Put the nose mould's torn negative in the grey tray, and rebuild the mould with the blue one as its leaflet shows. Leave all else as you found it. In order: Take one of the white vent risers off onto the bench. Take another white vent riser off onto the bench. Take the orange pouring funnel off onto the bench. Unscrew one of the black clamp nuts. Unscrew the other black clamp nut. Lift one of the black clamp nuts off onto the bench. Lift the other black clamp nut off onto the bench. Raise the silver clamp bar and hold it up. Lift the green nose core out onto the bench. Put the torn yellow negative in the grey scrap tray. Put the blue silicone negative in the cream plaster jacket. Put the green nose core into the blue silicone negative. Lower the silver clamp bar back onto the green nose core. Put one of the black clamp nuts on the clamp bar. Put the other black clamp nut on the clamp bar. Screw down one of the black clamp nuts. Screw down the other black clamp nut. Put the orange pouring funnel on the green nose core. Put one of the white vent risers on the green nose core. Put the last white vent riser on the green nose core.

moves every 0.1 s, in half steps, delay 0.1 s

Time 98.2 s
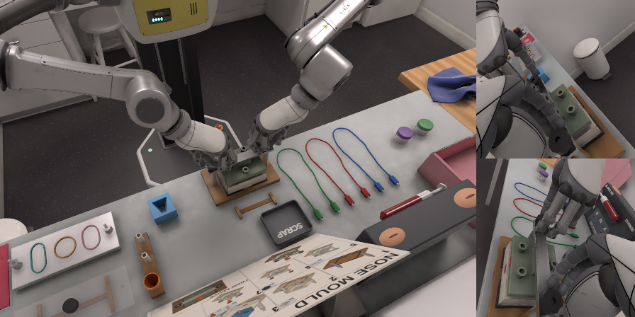C554 R488655355498600501600502492034t514526634i525576636m506575636r489544571e379576360 L523655371501600499594499535034t514475634i525424636m506424635r489456571e588581450

R501498503497600497500 L497498503502596501500
R503496503498604499500e554544488 L499498504502602501500e439532418
R503496503498608499500 L499498502502606501500
R501498503497608501500t501503500i500497500m501497500e596520488 L497498501503608499500t500497500i500503500m500503500e420516417
R501498503497608501500t501506500i500494500m501494500 L497498503501608496500t501495500i500506500m500505500
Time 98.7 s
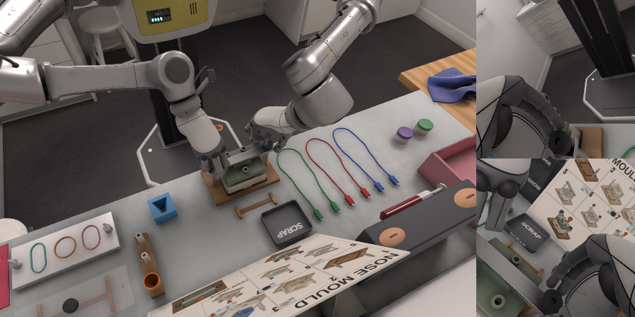C554 R488655355500600502555501416034t514526634i525576636m506575636r489544571e386590358 L522655371499600499586500449034t514475634i525424636m506424635r489456571e576590434

R501496503497596503500e601514497 L497496503501596496500t501495500m500505500e428492440
R500496504497554503500t500502500i500494500m500494500e561508501 L497496503503554499500t501495500i500506500m500505500e452480463
Rt500499500i500494500m500494500 Lt501496500i500502500m500505500
R499496502497498501500t500501500i500499500m499498499 L497498503501500498500t500499499i500502499m500501499
R499498502499482502500t501508499i500497499m499496498r500500499 L499500504501484498500t500494498i500504498m500503498r500500499e500498500
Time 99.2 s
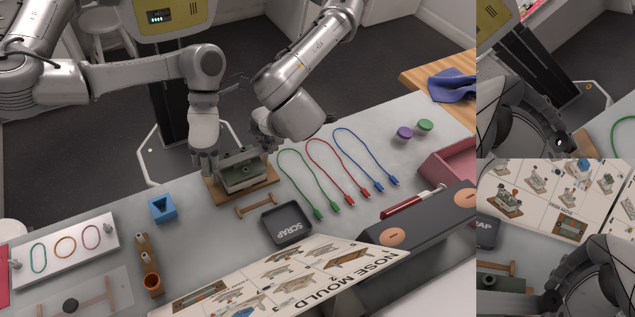C554 R488655355500600500495500400025t515528635i525569636m507569637r489544571e404593357 L522654371499600500540500408024t515470635i526430636m507430636r489456571e563589423

R499498504500444500500t502514497i499496498m499494497r500500497 L499500504500444500500t501488497i499507498m500505498r500500497
R499496502500410500500t502517495i499493497m500492496e415486501 L499498502498410499500t501485496i499508498m500506498
R499496502498394499500t501515496r500500497 L499496502500394500500t501485496r500500497
R499496502499392497500t501516496i499492498m500491497r500500497e405478510 L499496502499392502500t501486496m500506498r500500497
R497496501501394496500t501516495r500500497 L501498503499396502500t501486496r500500497
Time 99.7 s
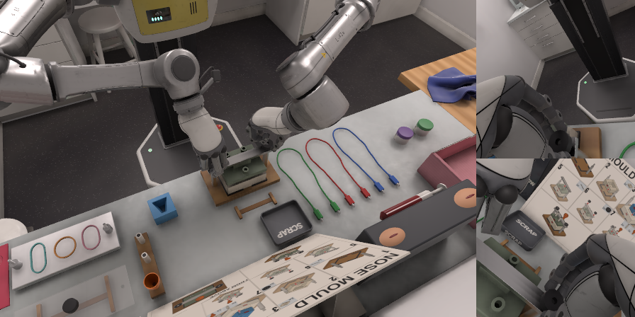C554 R488655355498600500558501419022t515531634i525568635m507569635r489544568e389590357 L522655371501600500588499452021t515469634i526431635m507431635r489456567e573587431

R497496501501398498500t501516495r500500497 L500498504499400502500t501486496r500500497
R497496501501402498500t501516496r500501497 L499496504497404503500t501486496r500499497
R499496502501408496500t501515496r500501497 L499496502497412503500t501486496r500499497
R498496499501420496500t501515496r500501497 L499498502497420501500t501486496r500499497e517450540
R499496497501428498500t501515496e530468500 L499498502497426501500t501486496r500499498
